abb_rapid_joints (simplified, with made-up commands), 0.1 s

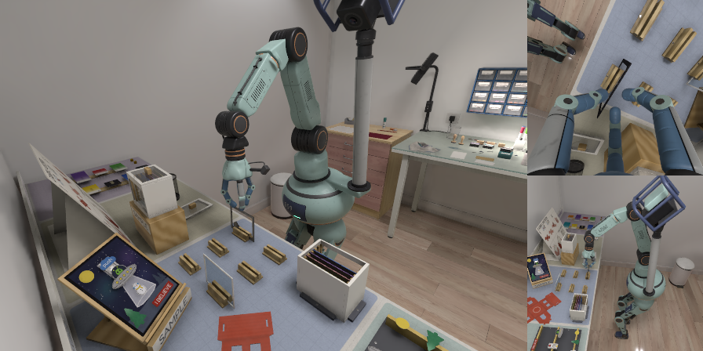R joints -13 9 116 4 45 2, 396 113 123, 2 9 -100, 99 13 3, 25, tips 0 -20 147, 18 10 147, -18 10 146. Torso joints 277. Base. Camera 758 742 534, -54 -74 -40, -80 60 -3
MoveAbsJ [-12.9,9.3,115.7,4.5,45.0,1.9], v10, fine, tool0;
g_MoveTo 25.1;
Set_thumb [0.0,-20.4,146.5];
Set_index [17.8,10.0,146.6];
Set_middle [-18.0,10.4,146.4];
Set_torso [276.7];
Set_base [0.0,0.0,0.0];

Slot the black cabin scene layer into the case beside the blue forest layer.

MoveAbsJ [-13.0,9.3,115.8,4.4,44.9,1.9], v10, fine, tool0;
g_MoveTo 25.0;
Set_thumb [0.0,-20.1,146.5];
Set_index [17.9,9.9,146.6];
Set_middle [-18.1,10.4,146.3];
Set_base [-0.1,-0.1,0.0];
